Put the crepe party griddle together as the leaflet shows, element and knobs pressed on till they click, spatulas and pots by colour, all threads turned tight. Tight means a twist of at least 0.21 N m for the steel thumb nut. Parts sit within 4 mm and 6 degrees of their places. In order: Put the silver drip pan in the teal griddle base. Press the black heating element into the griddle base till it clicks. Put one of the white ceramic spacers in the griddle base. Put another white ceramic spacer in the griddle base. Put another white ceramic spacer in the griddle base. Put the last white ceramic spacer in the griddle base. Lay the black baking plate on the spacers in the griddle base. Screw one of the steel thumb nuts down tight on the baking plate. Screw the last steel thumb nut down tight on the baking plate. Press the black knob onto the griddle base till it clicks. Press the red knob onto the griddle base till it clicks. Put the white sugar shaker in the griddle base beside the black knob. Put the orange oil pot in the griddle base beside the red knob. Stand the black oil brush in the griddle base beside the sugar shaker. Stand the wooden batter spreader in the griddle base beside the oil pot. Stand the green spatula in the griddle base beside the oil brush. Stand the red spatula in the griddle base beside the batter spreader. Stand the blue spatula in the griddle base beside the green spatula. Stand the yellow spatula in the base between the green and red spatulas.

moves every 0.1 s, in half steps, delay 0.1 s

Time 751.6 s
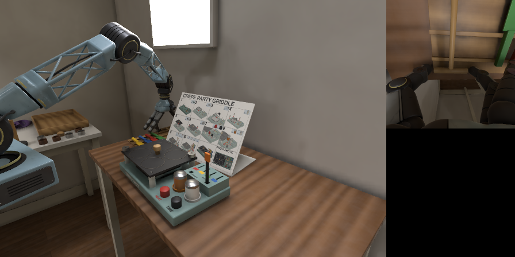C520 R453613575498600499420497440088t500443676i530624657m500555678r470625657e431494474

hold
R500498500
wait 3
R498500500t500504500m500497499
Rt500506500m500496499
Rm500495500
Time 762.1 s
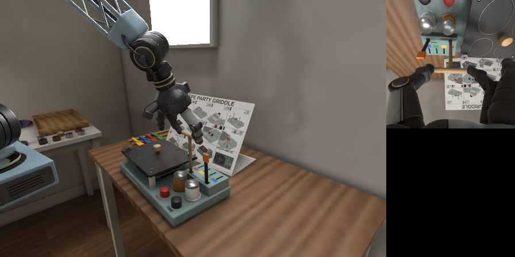C520 R492566420531591527438498579077t500449676i530616664m500549678r470616664e384427390

R500520500
R500520500
R500518500
R498512500
R500508500
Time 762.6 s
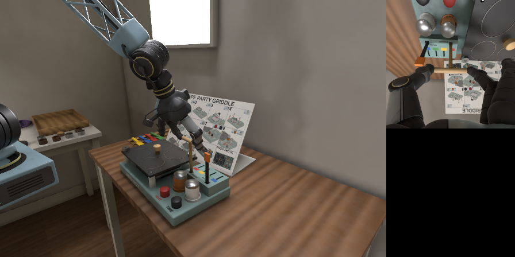C520 R492571420531591527438498579077t500449676i530616664m500549678r470616664e387428390

R500504500
hold
hold
hold
hold
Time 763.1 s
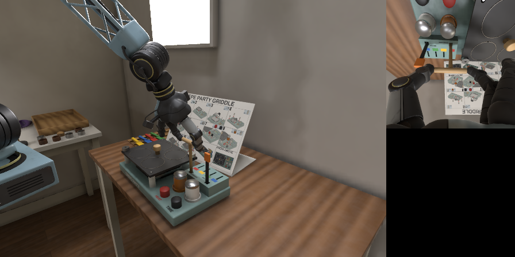C520 R492571420531591527438498579077t500449676i530616664m500549678r470616664e388428390

hold
hold
hold
Rt500501500i500499501m500497500
R498500500i500499500m500499500
R496500498t500499500i500500499m500501500
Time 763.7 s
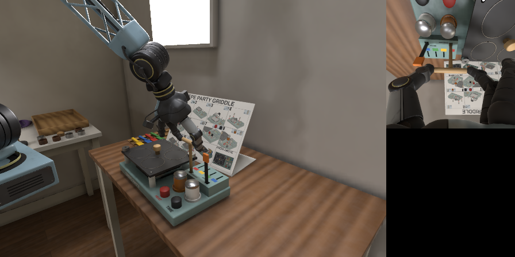C520 R492571420531591527438498579077t500449676i530616664m500549678r470616664e388428390

Ri500501499
R498496498t500498500m500501500
R500492500i500501500m500501500
R500482500t500496500m500503500
R498474504t500496500i500501499m500504500r500502499
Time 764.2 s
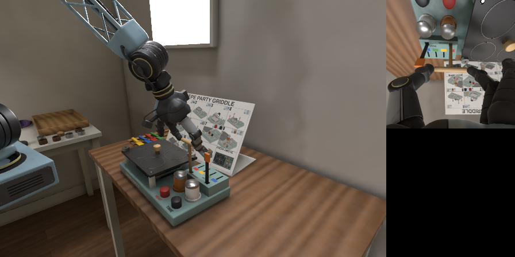C520 R492569419531591527438498579081t500447676i530617663m500551678r470616664e386428390

R491464522i500504497r500505496
R481460546500496502500i500506495r500506495
R468468577498488502500i500506495r500506495
R462482593498484504500
R472492565498488504500r500503498
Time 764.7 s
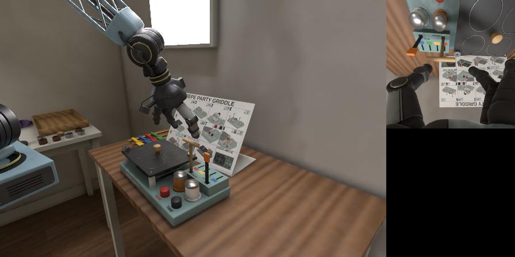C520 R487561432529592528434498575087t500444676i530623659m500554678r470623659e378426394

R491498524i500501499
R500500500i500501499
hold
hold
hold
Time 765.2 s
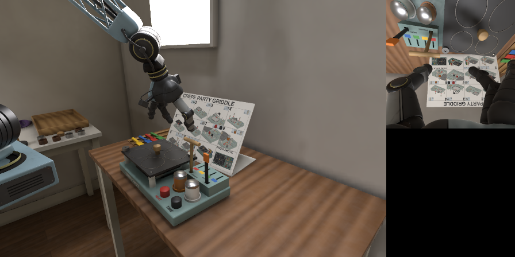C520 R484561438526592528431498573087t500444676i530624657m500554678r470625657e378426394

hold
hold
hold
hold
R512494488492502508500t500499500m500501500
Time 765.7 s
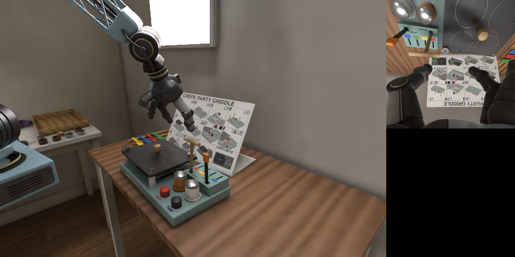C520 R484561437526592528431497573087t500444676i530625657m500554678r470625657e378426394

R525490477482506516500t500497500m500502500
R533492473473508525500
R531496473467510531500e576522512
R533500471465512533500e588528516
R533506471467512531500
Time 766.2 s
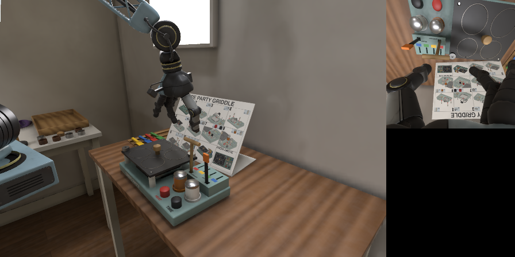C520 R491559430505600504437500578091t500442676i530625657m500556678r470625657e393430397

R527512477477508521500
R518518482488502510500
R508514484496500504500
R506510492498500502500
R504506496
